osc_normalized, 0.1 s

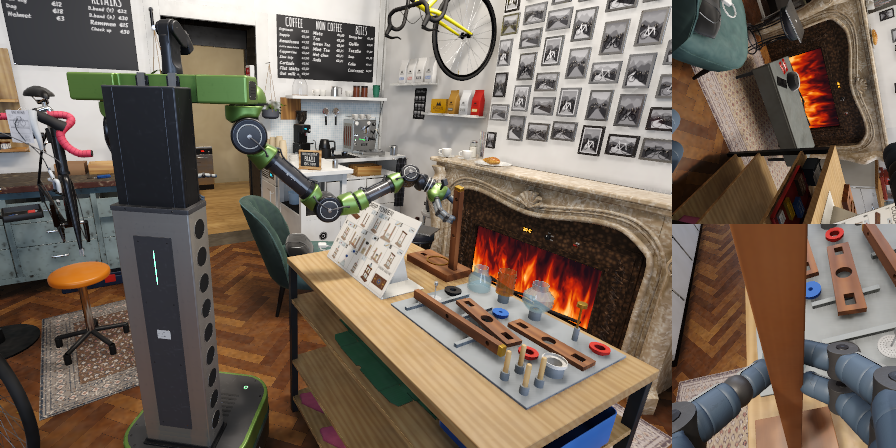R 219 -948 258, -59 -51 -63, -52 83 -19, 14, tips 0 -14 145, 12 16 146, -12 17 146. L 611 195 223, 57 -72 -40, -10 -54 84, 126, tips 0 75 145, 12 -74 147, -12 -74 147. Base. Camera -1182 -687 657, 94 12 -31, 13 -99 2

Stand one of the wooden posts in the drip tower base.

[0.007, -0.008, -0.003, -0.002, 0.031, 0.001, 1.00, 0.000, 0.000, 0.000, 0.000, 0.000, 0.000, 0.000, 0.000, 0.000, 0.000, 0.000, 0.000, 0.000, 0.000, 0.000, -1.00, 0.000, 0.000, 0.000, 0.000, 0.000, 0.000, 0.000, 0.000, 0.000, 0.000, 0.000, 0.000]
